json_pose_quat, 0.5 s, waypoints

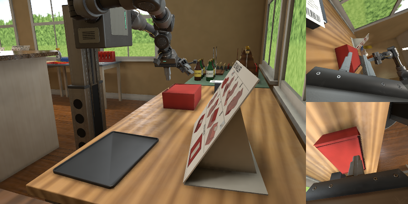R 417 -61 957, 2 37 -93, -100 4 0, 0. L 484 283 954, 45 -89 -8, -46 -30 84, 30. Base. Camera 686 -1199 1146, -29 92 -26, 96 29 -3
{"right": {"position": [0.417, -0.061, 0.957], "rotation": [0.139, -0.681, 0.707, 0.131], "gripper": 0.000}, "left": {"position": [0.484, 0.283, 0.954], "rotation": [0.589, 0.734, -0.040, 0.336], "gripper": 0.030}, "base": [0.000, 0.000, 0.000]}

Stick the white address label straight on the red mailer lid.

{"right": {"position": [0.417, -0.061, 0.958]}, "left": {"position": [0.535, 0.332, 0.949], "rotation": [0.590, 0.697, 0.276, 0.299]}}
